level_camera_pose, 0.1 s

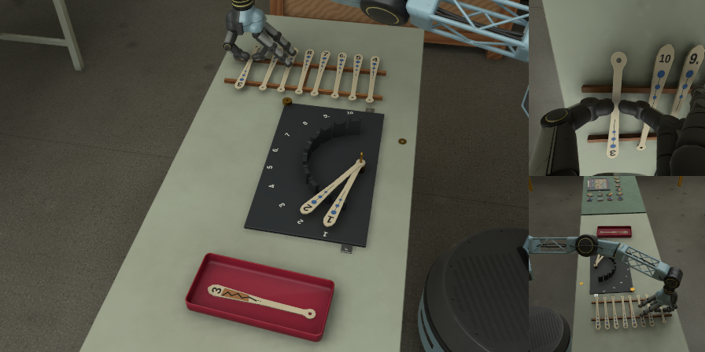R -74 994 1479, 8 100 -2, 97 -8 -23, 5, tips 0 -17 158, 30 121 160, 0 12 160, -30 121 160. Camera 1008, -2 71 70, 100 4 0
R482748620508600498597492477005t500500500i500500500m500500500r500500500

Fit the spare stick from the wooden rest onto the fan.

R482745620508600498597492477000t500504498i500492506m500493497r500492506
